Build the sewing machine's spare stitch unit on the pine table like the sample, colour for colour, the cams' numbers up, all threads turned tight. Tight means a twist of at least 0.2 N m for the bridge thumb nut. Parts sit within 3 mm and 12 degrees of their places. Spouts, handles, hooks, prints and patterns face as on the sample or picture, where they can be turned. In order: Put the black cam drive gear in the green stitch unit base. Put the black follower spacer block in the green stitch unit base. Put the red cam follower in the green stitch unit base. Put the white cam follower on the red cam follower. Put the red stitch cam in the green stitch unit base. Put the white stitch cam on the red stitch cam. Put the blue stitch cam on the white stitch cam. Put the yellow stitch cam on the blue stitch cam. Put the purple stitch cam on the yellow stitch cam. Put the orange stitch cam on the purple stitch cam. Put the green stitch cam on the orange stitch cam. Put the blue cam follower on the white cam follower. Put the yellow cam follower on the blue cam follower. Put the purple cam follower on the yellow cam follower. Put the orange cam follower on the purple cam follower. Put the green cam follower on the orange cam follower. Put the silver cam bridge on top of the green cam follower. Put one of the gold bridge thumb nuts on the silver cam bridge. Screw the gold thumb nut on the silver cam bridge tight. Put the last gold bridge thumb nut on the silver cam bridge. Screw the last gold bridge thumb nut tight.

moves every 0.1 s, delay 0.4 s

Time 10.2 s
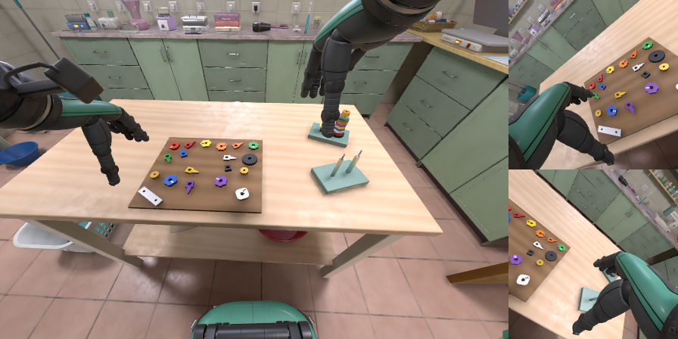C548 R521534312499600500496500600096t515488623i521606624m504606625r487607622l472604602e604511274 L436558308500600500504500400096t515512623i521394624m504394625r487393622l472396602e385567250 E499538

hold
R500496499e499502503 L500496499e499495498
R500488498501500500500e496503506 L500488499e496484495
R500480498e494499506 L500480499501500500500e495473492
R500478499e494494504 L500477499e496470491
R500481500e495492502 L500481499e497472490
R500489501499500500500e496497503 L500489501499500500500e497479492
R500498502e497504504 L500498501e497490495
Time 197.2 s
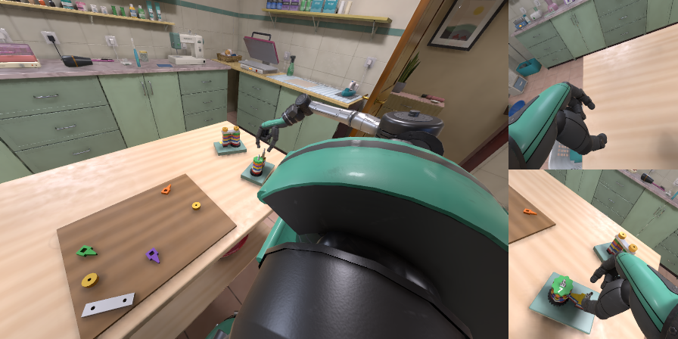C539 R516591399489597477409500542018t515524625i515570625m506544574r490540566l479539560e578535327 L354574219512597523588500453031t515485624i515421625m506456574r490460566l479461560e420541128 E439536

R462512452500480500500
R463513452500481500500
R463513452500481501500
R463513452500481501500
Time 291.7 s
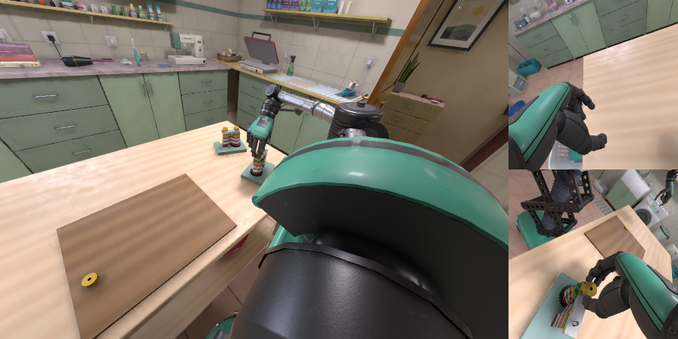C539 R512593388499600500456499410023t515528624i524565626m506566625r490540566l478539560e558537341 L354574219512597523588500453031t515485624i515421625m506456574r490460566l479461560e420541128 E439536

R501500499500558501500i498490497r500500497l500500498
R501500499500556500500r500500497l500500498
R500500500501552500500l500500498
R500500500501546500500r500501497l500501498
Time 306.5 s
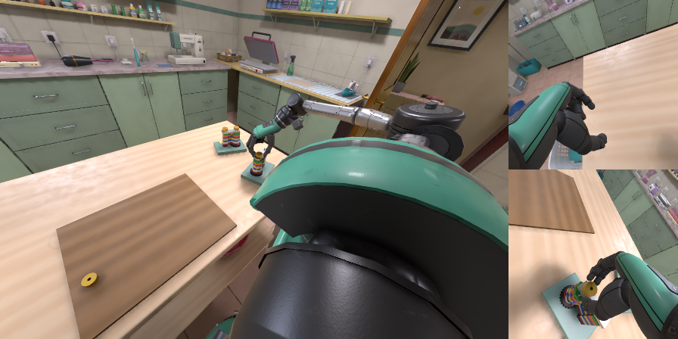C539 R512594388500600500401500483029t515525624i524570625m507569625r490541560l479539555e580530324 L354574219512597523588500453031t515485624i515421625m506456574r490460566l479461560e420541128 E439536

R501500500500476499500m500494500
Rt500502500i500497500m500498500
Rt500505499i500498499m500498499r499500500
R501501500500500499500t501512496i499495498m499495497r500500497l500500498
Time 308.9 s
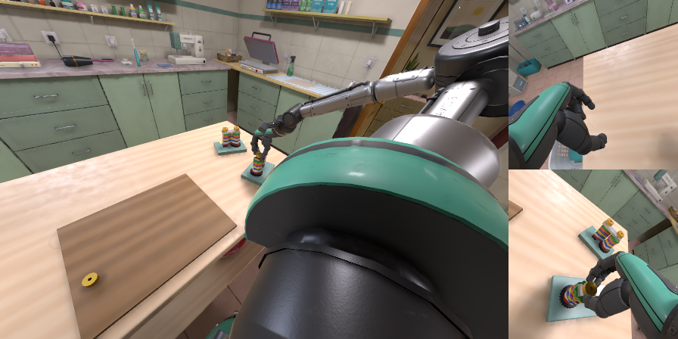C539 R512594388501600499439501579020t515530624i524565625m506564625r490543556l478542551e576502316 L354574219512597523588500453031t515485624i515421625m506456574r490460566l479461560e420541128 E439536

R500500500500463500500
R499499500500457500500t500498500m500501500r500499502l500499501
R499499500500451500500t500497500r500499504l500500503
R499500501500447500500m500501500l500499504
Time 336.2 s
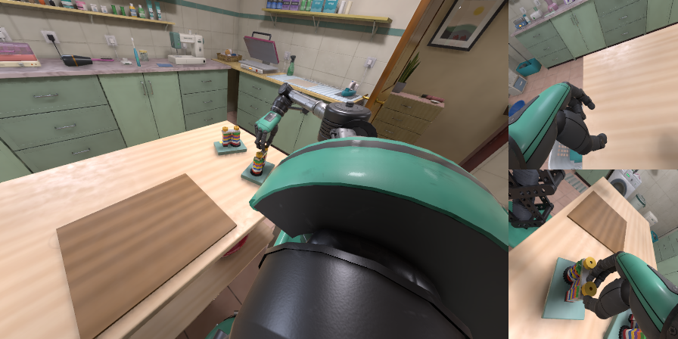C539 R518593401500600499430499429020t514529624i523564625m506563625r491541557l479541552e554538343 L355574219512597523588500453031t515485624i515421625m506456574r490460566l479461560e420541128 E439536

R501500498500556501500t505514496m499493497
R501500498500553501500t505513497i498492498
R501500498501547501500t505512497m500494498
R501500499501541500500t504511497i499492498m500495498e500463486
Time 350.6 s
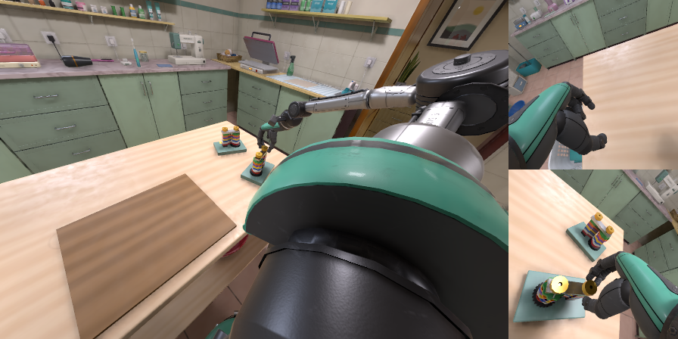C539 R518594400500600499430501571027t514526624i524568626m506568626r490542557l478541552e578511320 L354574219512597523588500453031t515485624i515421625m506456574r490460566l479461560e420541128 E439536

R500500501500444500500r500499506l500499502
R500500501500443500500t501500500l501498503
R500500501500443500500r500500504l501498503
R500500500500454499500t500505500i500496500m500495500r500500503l501499504
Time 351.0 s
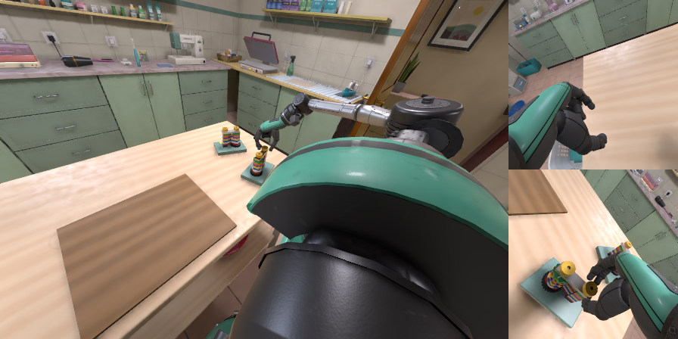C539 R518594401500600499401501514031t514524624i524570626m506569626r490541559l478541554e579528325 L354574219512597523588500453031t515485624i515421625m506456574r490460566l479461560e420541128 E439536

R500500499499475499500
Rt500505500i500496500m500495500
Rt500501499i499500500m500499499
R501501500500511499500t501508498i499497499m500496498r500500499l500501499
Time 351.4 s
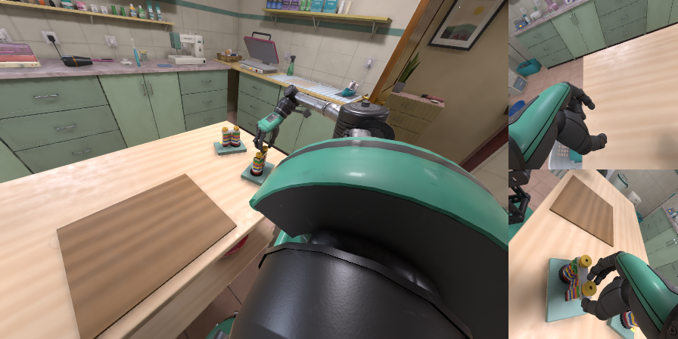C539 R518593401499600500422499437031t515524624i524570625m506570626r490540565l479538557e561536340 L354574219512597523588500453031t515485624i515421625m506456574r490460566l479461560e420541128 E439536

R501501500501532499500t502513496i499494498m500494497r500500497l500500498
R502500499501549499500t502515496i500493498m500493498l501500497
R502500498500556500500t502515496i499492498m500494498r500500497l501501497
R501500498500557501500t503516495i499491498m500493498r500500497l501501497
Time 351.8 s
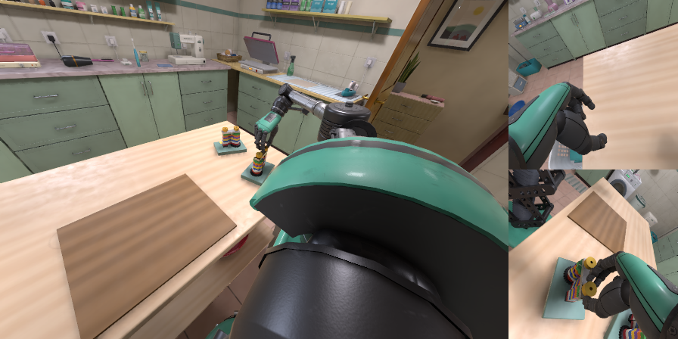C539 R518594401499600499430499429023t515528624i523567625m506565625r490540566l479539559e553539343 L354574219512597523588500453031t515485624i515421625m506456574r490460566l479461560e420541128 E439536

R501500498500556501500t504517495r500500497
R500500498500553500500r500500497l500500498e524474470
R500500498500547500500m500493497r500500497l500500498
R500500499501541500500
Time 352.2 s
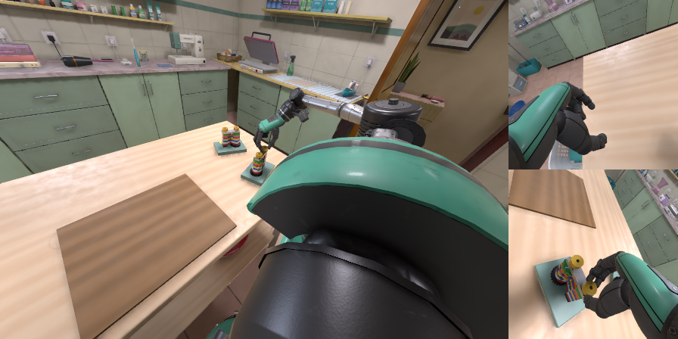C539 R518594401501600499400501490019t513531624i524566625m506563624r490540563l479540556e570532333 L354574219512597523588500453031t515485624i515421625m506456574r490460566l479461560e420541128 E439536

R500500499501536500500t504515496r500501497l500501498
R500500499501532500500t503514496m500494498
R500499499501527500500t503511497i498493498m500496499e465450503
R499500499500520500500t501506498i499496499m500498499
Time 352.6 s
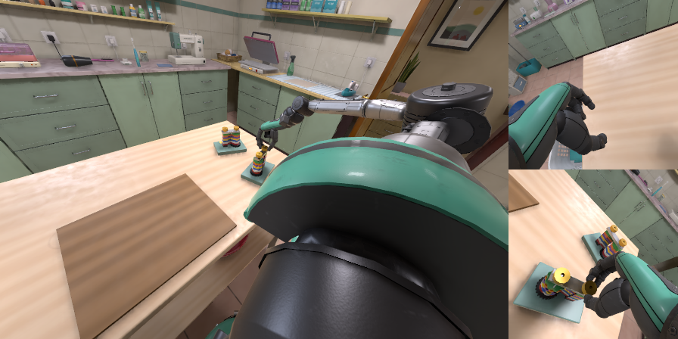C539 R518594401501600499420501559018t514531624i524566625m506563625r490540559l479540553e581521322 L354574219512597523588500453031t515485624i515421625m506456574r490460566l479461560e420541128 E439536

R498500500500511501500t500501500i500499500m500499500r500500501l500499501
R499500500500499501500t500499500i501501500m500501500
R501500500500487500500i500502500m500502500
R501500500500478500500t500499500i500503500m500502500
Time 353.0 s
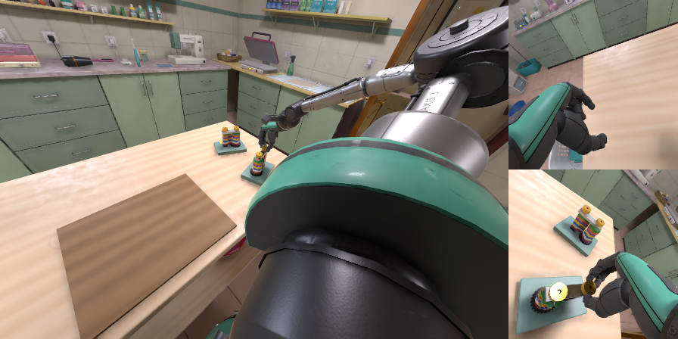C539 R519594400501600499453501588019t515531624i524566625m506563625r490541557l479541551e572502320 L354574219512597523588500453031t515485624i515421625m506456574r490460566l479461560e420541128 E439536

R500500500500472500500t500498500i500503500m500503500
R499500500499468500500
R498500500500463500500i500500499
R499500500500457500500t500498500i500499500m500502500r500500502l501500502
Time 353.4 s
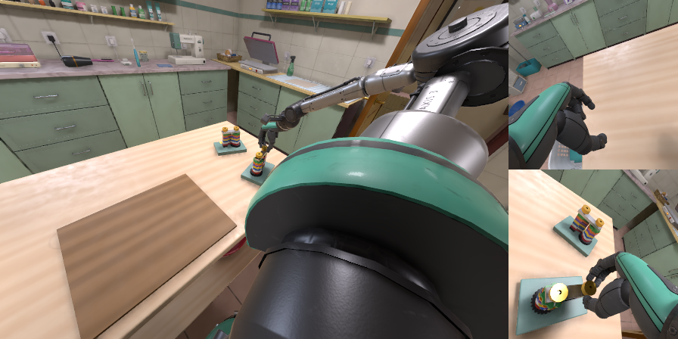C539 R518594401500600499447501585023t515529624i524568625m506565625r490541558l478540552e571501321 L354574219512597523588500453031t515485624i515421625m506456574r490460566l479461560e420541128 E439536

R500499501500452500500m500502500r500498503l500500502
R500499501500448500500t501498500r500499506l500499505
R500500501500445500500
R500500501500443500500l501499503
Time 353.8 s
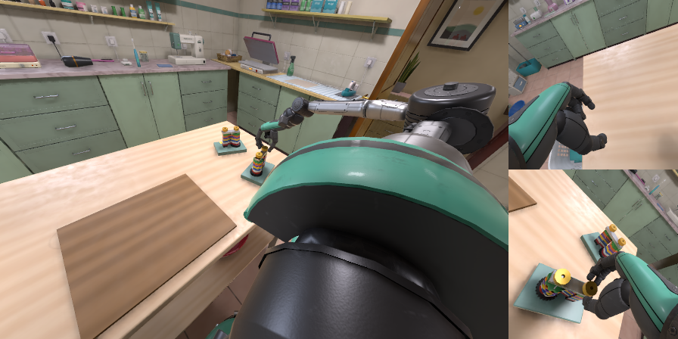C539 R518594401500600499413501549027t514527624i524569625m506567625r490541558l478540552e581520321 L354574219512597523588500453031t515485624i515421625m506456574r490460566l479461560e420541128 E439536

R500500501500443500500t500499500r500500502l501500502
R500500500500453499500t500504500i500495500m500496500r500500502l500500502
R500500499500474499500
Rm500496500
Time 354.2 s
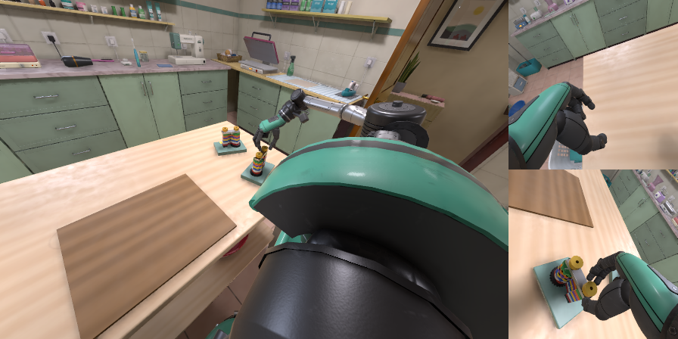C539 R518594401500600500404500473029t515525624i524569625m506569625r490540564l478539557e572533332 L354574219512597523588500453031t515485624i515421625m506456574r490460566l479461560e420541128 E439536

R503500500500499499500t500501500i499499500m501500500
R502501500t501507498i499496499m500498499r500501498l501501499
R500501500500500499500r500500497l501501497
Rt501507498i499495499m499497499
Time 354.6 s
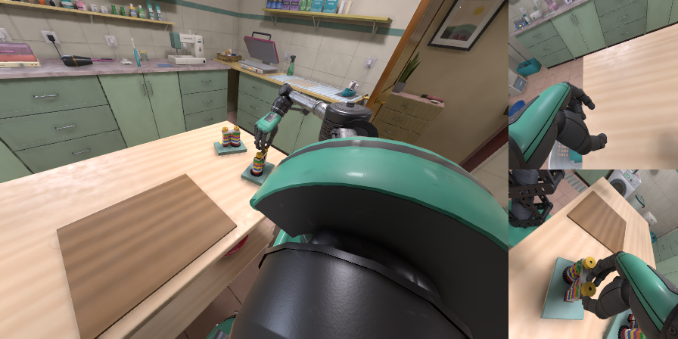C539 R518594401499600500431499427023t515527624i524566625m506566625r490540566l478539559e554538343 L354574219512597523588500453031t515485624i515421625m506456574r490460566l479461560e420541128 E439536

Rt501508498i499495499m500496499r500500497l501500497
R501500500500510500500t501510497i499494498r500500497
R501501500500532499500r500500497l500500498
R501501500500550500500t501512497i499493498m500495498r500500497l500500498
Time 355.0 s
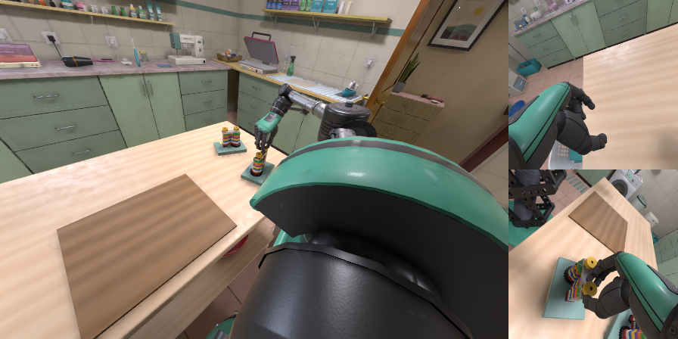C539 R518594401500600500432499427021t515529624i524565625m506565624r490540564l479540558e553539343 L354574219512597523588500453031t515485624i515421625m506456574r490460566l479461560e420541128 E439536

R501500499500557500500t501513497i499491498m500494498l500500498
R501500499500557500500t501515496m499493498r500501497l500501498
R501501500501556501500t502517495i498490497m499492497l500501498e535478466
R500501500501553501500
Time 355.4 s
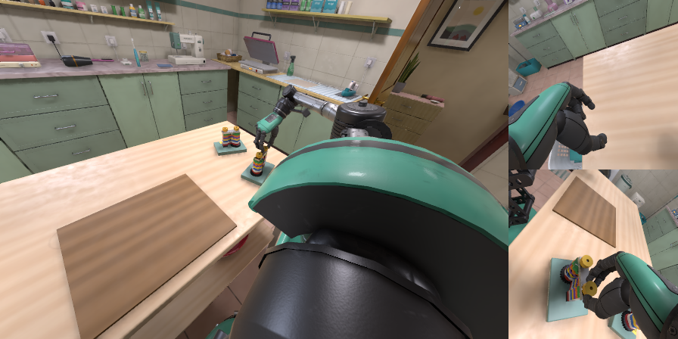C539 R518594401501600499413501451020t515530623i524565625m506564624r491540561l479540555e560537340 L354574219512597523588500453031t515485624i515421625m506456574r490460566l479461560e420541128 E439536

R501501500501547500500t502516495i498491497r499501499l500501499
R501501500501541500500m500494498l500501499
R501500500500536500500
R501500500500531500500r500501499
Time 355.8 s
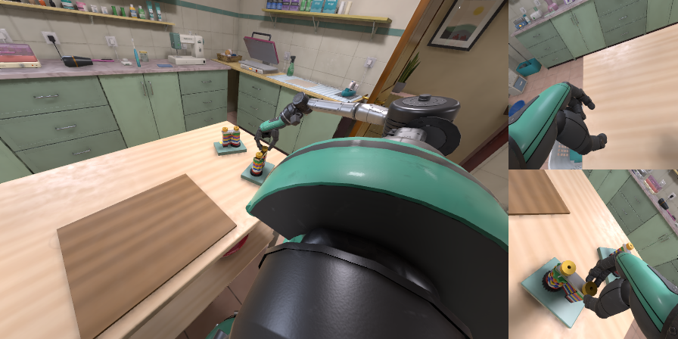C539 R518594401501600499405501530019t514530624i524564625m506564624r491541557l479540552e578527327 L354574219512597523588500453031t515485624i515421625m506456574r490460566l479461560e420541128 E439536

R502500501500527500500
R501500500500521500500t501509498i499495499m500496499
R500501500500511500500t500501500i500499500m500499500r500499500
R501501501500499500500t500499500i500501500m500501500
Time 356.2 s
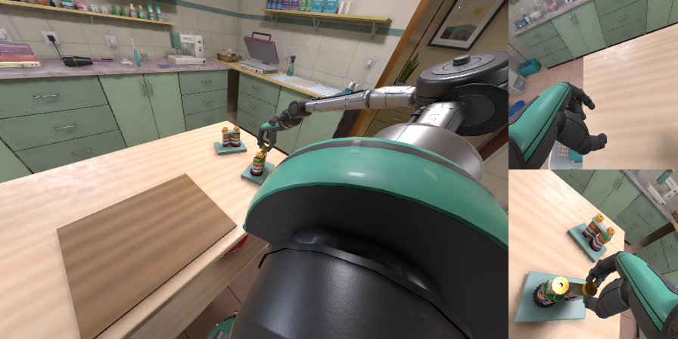C539 R518594400501600499437501578019t515530624i524564625m506564625r490541557l478541551e578511320 L354574219512597523588500453031t515485624i515421625m506456574r490460566l479461560e420541128 E439536

R502500501500487500500t500499500i500502500m500502500
R502501501500478500500t500498500i500502500m500502500
R501501501500473501500t500498500i500502500m500503500
R499500500499468500500i500502500
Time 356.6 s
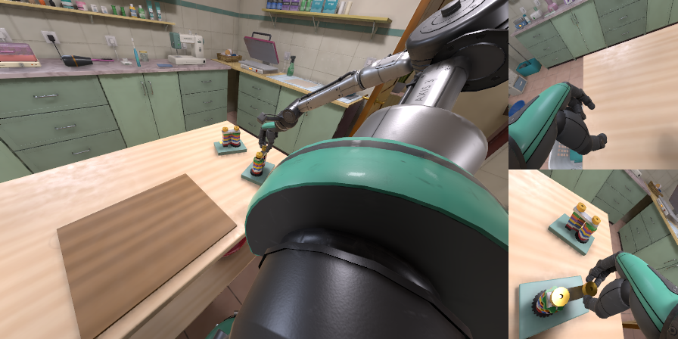C539 R518594400501600499457501590021t514529624i524565625m506564625r490541556l478542551e567497321 L355574219512597523588500453031t515485624i515421625m506456574r490460566l479461560e420541128 E439536

R498500500500463500500
R499499500500458500500
R500499500500452500500t500499500r500499502l500499501
R500499501500447500500t500498500m500501500r500499506l500498505
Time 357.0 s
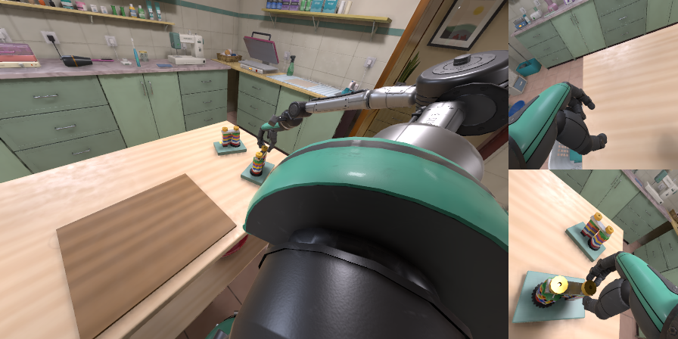C539 R518594401500600499430500571026t515527624i524568625m506567625r490541556l478542551e578511320 L354574219512597523588500453031t515485624i515421625m506456574r490460566l479461560e420541128 E439536

R499500501500445500500l500499504
R500500501500444500500l500499503
R500500501500443500500r500500502l500500502
R500500500500453499500t501504501i499495500m500496501r500500504l501499504
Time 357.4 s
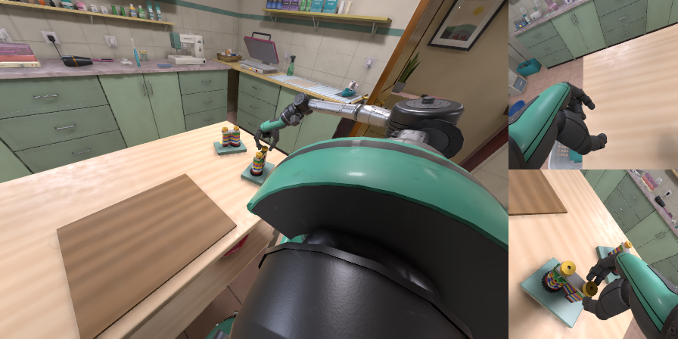C539 R518594401500600499401500514028t515526624i524569625m506568625r490540557l478541552e579528325 L354574219512597523588500453031t515485624i515421625m506456574r490460566l479461560e420541128 E439536

R500501499500474499500
Ri500495500m500495500
R502500500500500498500t500504499i500497499m500498499
R502500500500512499500t501511497i499494498m500496498r500501498l500501498
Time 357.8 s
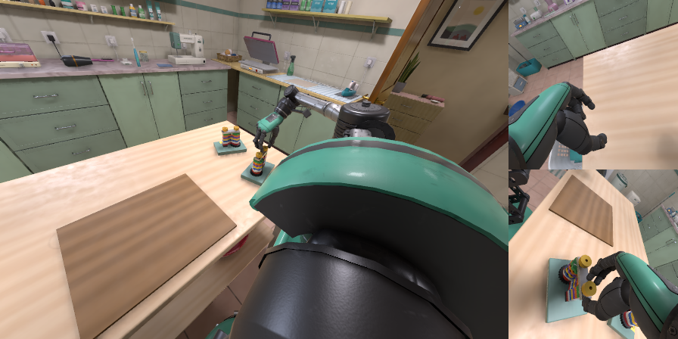C539 R518593401498600500422499438029t514525624i524569625m506569625r490540563l478540556e561536339 L354574219512597523588500453031t515485624i515421625m506456574r490460566l479461560e420541128 E439536

R501501500500532499500t502515495i499492497m500494497r500500497l501500497
R502500499500549500500r500500497l501500497
R502500499500556500500t503514496i499490498m500494498r500500497l501500498
R501500499500557500500t503516496m500493498r500500497l500500498
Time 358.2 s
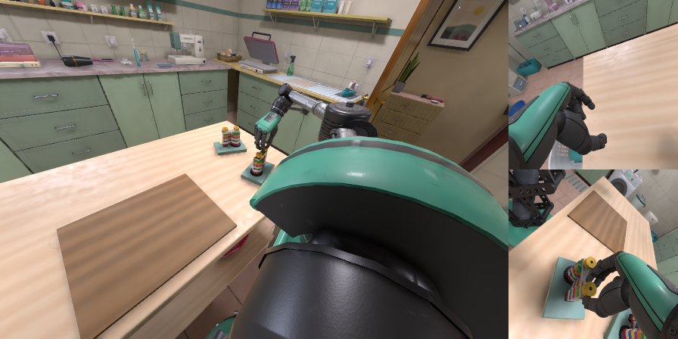C539 R518594401500600500430500429022t515528625i524565626m506565625r490540566l479539559e554538343 L354574219512597523588500453031t515485624i515421625m506456574r490460566l479461560e420541128 E439536

R501500498500556500500t504516495i498489497r500500497l500500498
R500500498501553501500t504515496i498491497m500494498r500500497l500500498
R500500499501547501500t504512497i498493498m500496499r500500497l500501498
R501500499501541500500t504510498m500497499l500501498
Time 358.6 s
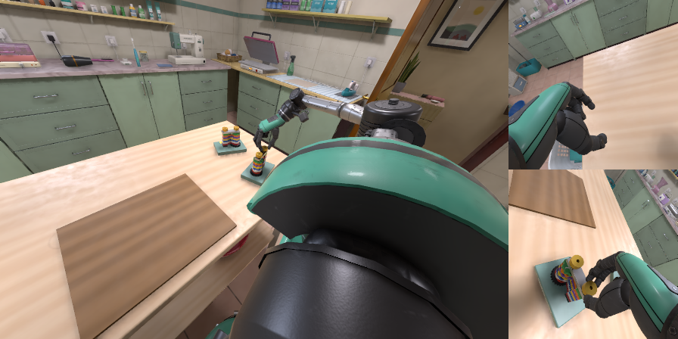C539 R518594401501600499400501491019t514530624i525565625m506563624r490540562l479539556e570532333 L354574219512597523588500453031t515485624i515421625m506456574r490460566l479461560e420541128 E439536

R500500499501536500500t504508498i498494499r500501498e488459494
R500500499501531500500t503507498m500498499l500501499
R500500499500527500500t502506499i499495499r499501499
R500500499500521500500t501503499i500497499m500499500
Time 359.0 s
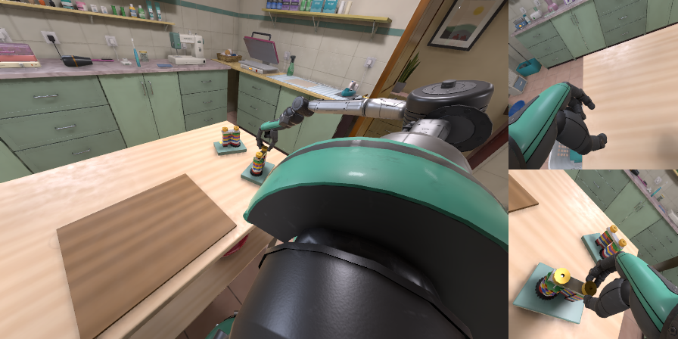C539 R518594401500600499420501560019t514530624i524565625m506563625r491540558l479540553e580520322 L354574219512597523588500453031t515485624i515421625m506456574r490460566l479461560e420541128 E439536

R499500499t500501500i500499500m500499500r500499500l500499500
R500500500500499501500t500499500i500501500m500501500
R501500500500487501500t500499500i500502500m500501500
R501501500500478500500t500498500i500502500m500502500
